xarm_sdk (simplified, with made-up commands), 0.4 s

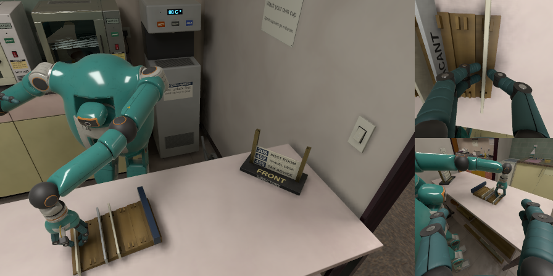R 276 -283 323, 41 86 -31, 91 -42 3, 126, tips 0 -75 146, 12 74 147, -12 74 147. L 595 64 39, -4 7 -100, 44 -89 -8, 10, tips 0 14 145, 12 -13 146, -12 -13 146. Base. Camera 1062 475 842, -80 0 -61, -3 100 4
right.set_servo_cartesian([275.9, -282.9, 323.1, 174.3, -72.0, 70.4])
right.set_gripper_position(850)
right.move_thumb(0.0, -74.9, 145.6)
right.move_index(11.5, 73.6, 146.7)
right.move_middle(-11.5, 73.6, 146.7)
left.set_servo_cartesian([594.7, 64.3, 39.0, -175.3, 0.1, 26.2])
left.set_gripper_position(69)
left.move_thumb(0.0, 14.1, 145.3)
left.move_index(11.5, -13.4, 146.5)
left.move_middle(-11.5, -13.2, 146.2)
base.move(0.0, 0.0, 0.0)

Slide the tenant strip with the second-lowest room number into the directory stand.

right.set_servo_cartesian([275.7, -282.8, 322.8, 174.4, -72.0, 70.4])
left.set_servo_cartesian([594.7, 64.3, 39.1, -175.3, 0.1, 26.2])
left.set_gripper_position(0)
left.move_thumb(0.0, 9.1, 145.3)
left.move_index(11.5, -6.7, 146.6)
left.move_middle(-11.5, -7.7, 146.2)
